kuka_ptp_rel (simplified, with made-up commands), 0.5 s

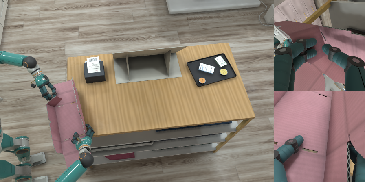R joints 64 50 -45 77 119 -63 -3, 543 -78 847, -4 85 -53, 94 21 26, 60, tips 0 -39 146, 12 38 147, -12 38 147. L joints 20 55 -6 124 88 -57 -77, 421 163 869, 31 -77 -55, 45 63 -63, 10, tips 0 14 146, 12 -13 147, -12 -12 146. Torso joints 437. Base. Camera 697 -610 2203, 14 45 -88, 96 -27 1

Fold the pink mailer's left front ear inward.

R: GRIP(61.9)
L: PTP_REL {A1 20.17, A2 -1.97, A3 -14.07, A4 -4.88, A5 -1.57, A6 -12.17, A7 -0.14}
L: GRIP(10.3)
